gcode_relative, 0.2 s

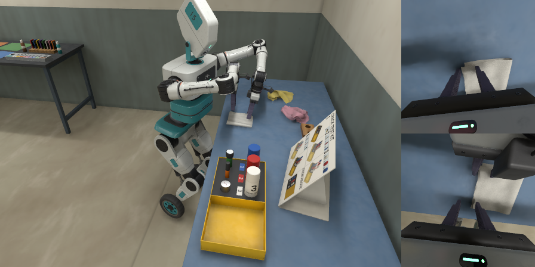R 256 143 48, 4 2 -100, 34 -94 0, 44. L 365 146 15, -14 -6 -99, 36 -93 1, 46. Base. Camera 886 -1249 888, -44 70 -57, 85 53 -1

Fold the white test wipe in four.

T1 G91 G1 X10.7 Y-13.7 Z1.0 A0.6 B-1.8 C0.0 S43.9
T2 G91 G1 X0.0 Y0.0 Z0.0 A0.0 B0.0 C0.0 S45.7
